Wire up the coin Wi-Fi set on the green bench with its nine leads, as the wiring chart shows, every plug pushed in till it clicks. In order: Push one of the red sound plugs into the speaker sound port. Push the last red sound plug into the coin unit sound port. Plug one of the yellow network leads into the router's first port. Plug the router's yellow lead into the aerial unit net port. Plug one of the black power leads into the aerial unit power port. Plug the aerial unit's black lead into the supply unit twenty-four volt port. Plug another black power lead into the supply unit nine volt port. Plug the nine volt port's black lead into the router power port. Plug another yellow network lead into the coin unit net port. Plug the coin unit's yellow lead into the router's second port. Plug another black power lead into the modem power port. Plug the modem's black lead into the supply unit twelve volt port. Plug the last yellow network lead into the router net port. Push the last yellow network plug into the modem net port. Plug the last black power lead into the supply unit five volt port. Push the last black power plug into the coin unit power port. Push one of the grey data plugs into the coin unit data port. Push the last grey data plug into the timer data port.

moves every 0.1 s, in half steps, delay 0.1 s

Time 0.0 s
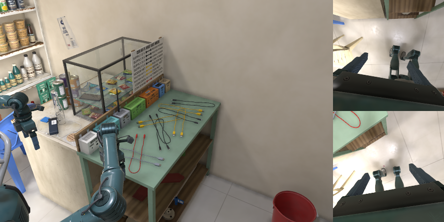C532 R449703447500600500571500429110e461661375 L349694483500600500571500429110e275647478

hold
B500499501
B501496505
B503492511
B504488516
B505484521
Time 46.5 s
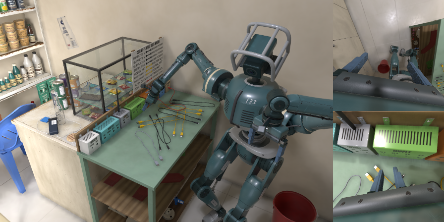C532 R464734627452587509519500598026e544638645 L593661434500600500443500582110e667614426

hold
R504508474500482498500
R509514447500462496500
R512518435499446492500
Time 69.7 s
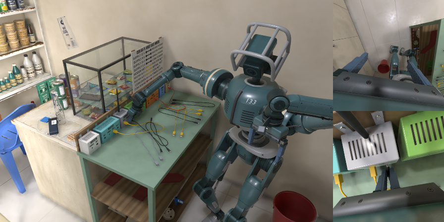C532 R443746611464591521550500587009e522665635 L593661434500600500443500582110e667614426

R485496509
R483494510502500504500
R479494512503500506500
hold
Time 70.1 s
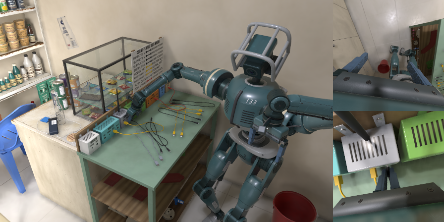C532 R442746611465591521550499587009e521666634 L593661434500600500443500582110e667614426

R481492510
hold
R487492507
hold
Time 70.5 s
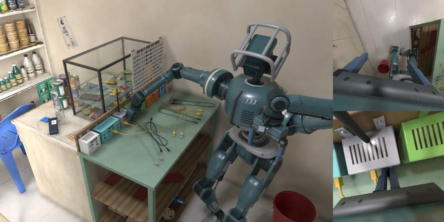C532 R442746612464591521550500587009e521667634 L593661434500600500443500582110e667614426

hold
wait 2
R492496505502500504500
R498498502502500500514
R500498500
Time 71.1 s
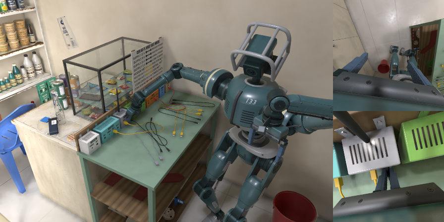C532 R442746612465591521550499587010e521667634 L593661434500600500443500582110e667614426

hold
hold
R502498500
R514480497
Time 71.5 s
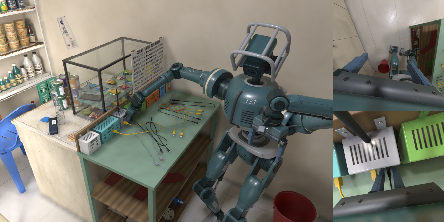C532 R442746612464591522550499587023e521666634 L592661434500600500443500582110e667614426

R530460495500504500500
R550456500500520500500
R563464509500540500500
R563480515500558500500
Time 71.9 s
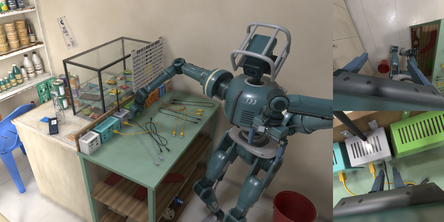C532 R450739611467591525558499581023e523660637 L593661434500600500443500582110e667614426

R558492517500568502500
R554500517500570502500
R554502517500570500500
R554504517500568500500
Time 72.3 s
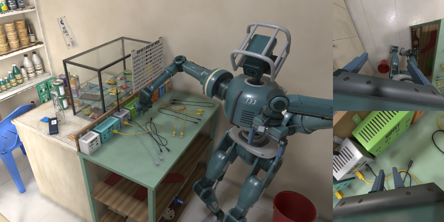C532 R462737615481591538590500544023e525656638 L593661434500600500443500582110e667614426

R554506515500566500500
R558510517500558500500
R554512515502546500500
R535510509500526500500
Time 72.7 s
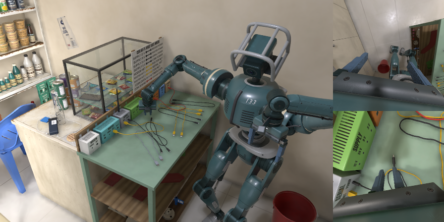C532 R475739619501591542600500496023e526654638 L593661434500600500443500582110e667614426

R514504503500510500500
hold
hold
hold
R499516512
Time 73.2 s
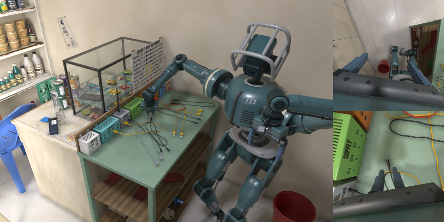C532 R477739619503591542600500492023e526654638 L593661434500600500443500582110e667614426

R500532526498498498500
R503544530
R502546524500498500500
R501546516500498500500
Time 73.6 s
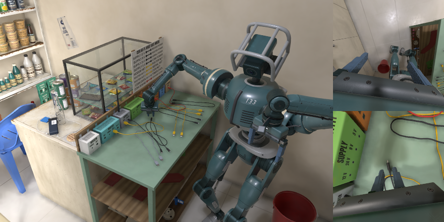C532 R477746624503591542600500493023e525655638 L593661434500600500443500582110e667614426

R501540510
R500528504
R500520500500500500477
hold
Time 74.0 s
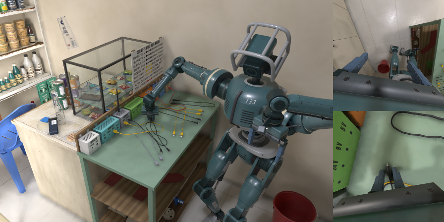C532 R477753626503591542600500493023e524658637 L592661434500600500443500582110e667614426

hold
hold
R502504500
hold
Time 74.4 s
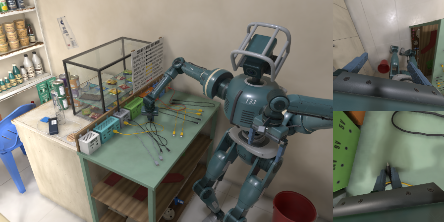C532 R477754626502591542600500493010e524659637 L592661434500600500443500582110e667614426

hold
hold
R502478502
R502454502500494498500
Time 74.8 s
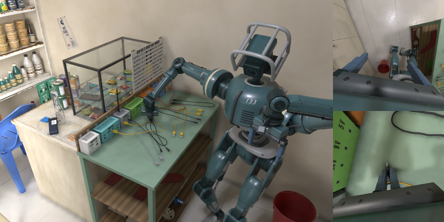C532 R477754626503591542600500494009e525658637 L593661434500600500443500582110e667614426

R496442500500472500500e521454512
R494450499500450500500e527450514
R492458499498436500500e529446512
R492468499498432500500
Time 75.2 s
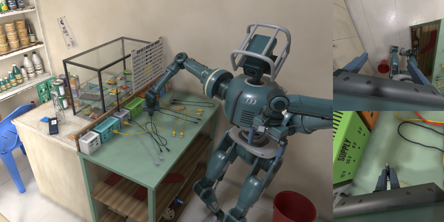C532 R477743626492591541598500519009e530647640 L593661434500600500443500582110e667614426

R486484501500432500500
R480498504500430500500
R474510506498430500500
R471518511498436500500
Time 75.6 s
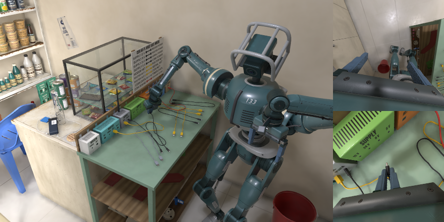C532 R474740626475591533579500561009e533640640 L593661434500600500443500582110e667614426

R457524518500450500500
R450526524500468500500
R454520524500484500500
R466512519
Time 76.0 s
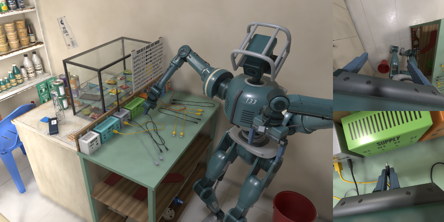C532 R464745630464591521551500586009e531642640 L592661434500600500443500582110e667614426

R479506512
R488502505
hold
hold
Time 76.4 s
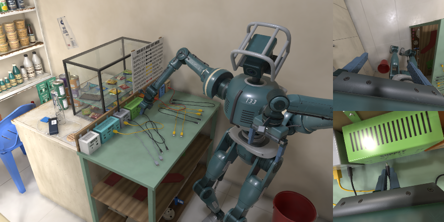C532 R460746633464591521550500587009e530644640 L593661434500600500443500582110e667614426

hold
hold
hold
R498498502
R494498504
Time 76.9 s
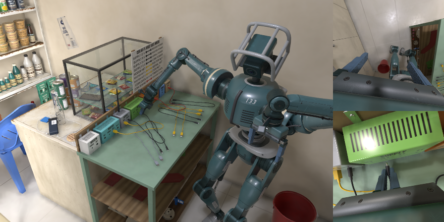C532 R460746633464591521550500587009e530644640 L593661434500600500443500582110e667614426

R491498507
R489500507
R488500505
R490500505
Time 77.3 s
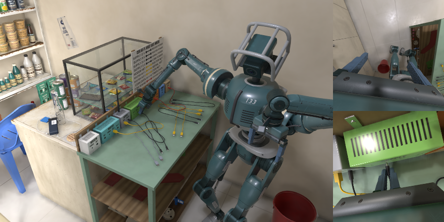C532 R458746634464591520550500587009e530645640 L593661434500600500443500582110e667614426

R489496507500500502500
R487496509500500504500
R483494510502500504500
R481494512504500506500
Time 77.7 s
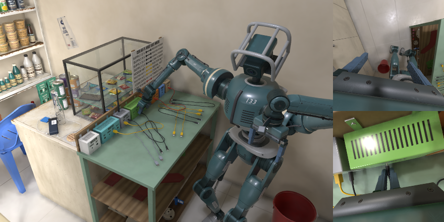C532 R457746634464591520550500587009e530646640 L593661434500600500443500582110e667614426

R477492514
R477492514
hold
hold
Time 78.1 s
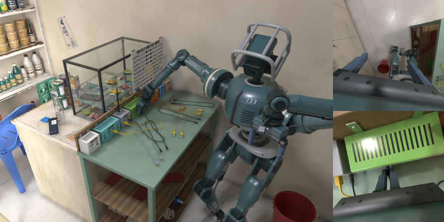C532 R456746635464591520550500587009e529647639 L593661434500600500443500582110e667614426

R492496505500500504500
R500500502500500500513
R502500500
R502500500500500500500
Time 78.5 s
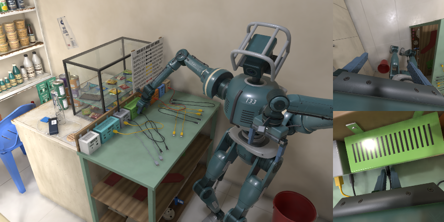C532 R456746635464591520550500587017e529646640 L592661434500600500443500582110e667614426

hold
R502496498
R511480487
R524462472500498500500
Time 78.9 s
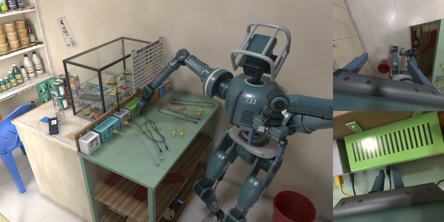C532 R456745635464591520550500587022e530646640 L592661434500600500443500582110e667614426

R538456449500482500500
R546460426500460500500
R547472416500444500500
R543482416498434500500
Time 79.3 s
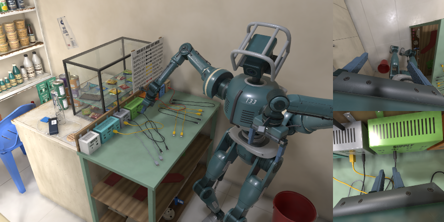C532 R466736620460591511526500597022e536635640 L593661434500600500443500582110e667614426

R539490422498430500500
R538494426498428500500
R538498428498428500500
R536498433500430500500
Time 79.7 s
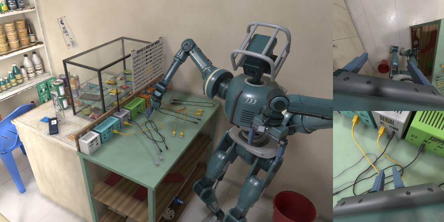C532 R473734605459591491480500598022e537630639 L593661434500600500443500582110e667614426

R533500439500434500500e482476475
R529500445498440500500e487486483
R531500445498438500500e503512508
R535500441500432500500
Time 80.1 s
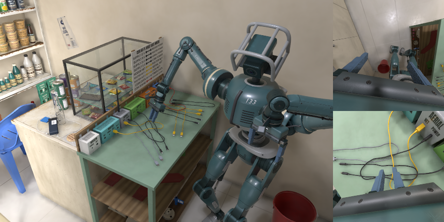C532 R480734592467591473437500578022e535625635 L592661434500600500443500582110e667614426

R539502434498428500500
R541502434498426500500
R540502432500426500500
R542504432500428500500
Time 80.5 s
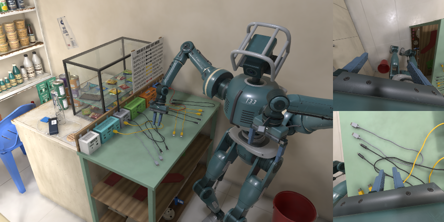C532 R489735577488591459404500529022e535637640 L593661434500600500443500582110e667614426

R546508428498430500500
R550510423498430502500
R544514428500444502500
R535516441500464500500
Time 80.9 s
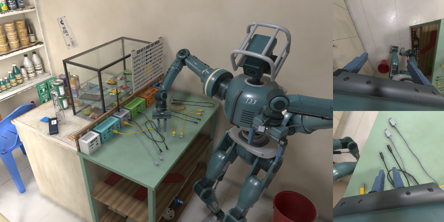C532 R498736563506590458401500484022e530646640 L593661434500600500443500582110e667614426

R524514458500482500500
R512508479500492500500
R505504494
hold
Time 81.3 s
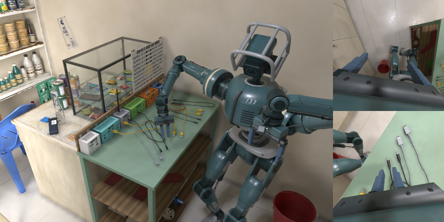C532 R502739555512590459404500471022e525656638 L593661434500600500443500582110e667614426

R500500500
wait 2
R501518492500504500500
R504534482498506500500
R506546479500506500500
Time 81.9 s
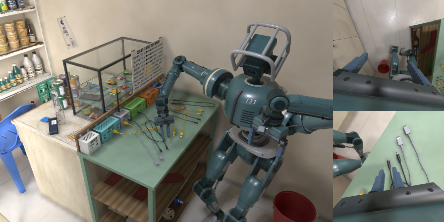C532 R502740554512590459404500473022e525657637 L593661434500600500443500582110e667614426

R505548484500506500500
R503544490
R501536494
R500528496
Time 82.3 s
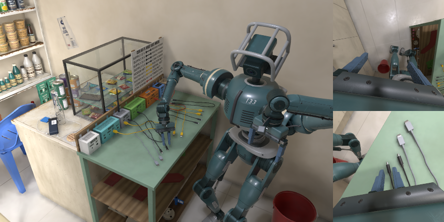C532 R503751550510590458403500476022e522667635 L593661434500600500443500582110e667614426

R500520498500500500477
hold
hold
R504502502
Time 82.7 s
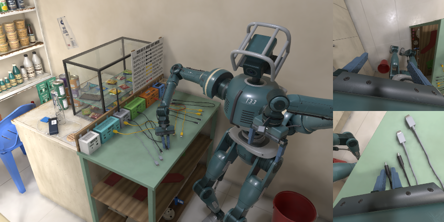C532 R503754550510590458403500476010e521668634 L593661434500600500443500582110e667614426

hold
hold
R499474508500502500500
R496444518500508500500
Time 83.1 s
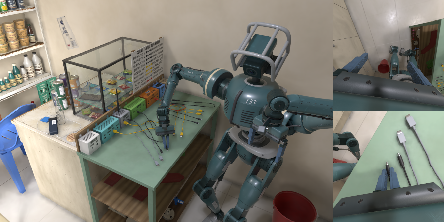C532 R504753551510590458403500477009e522667635 L592661434500600500443500582110e667614426

R484426542500528500500
R474430567500548500500
R465446585500564500500
R466466591500572498500
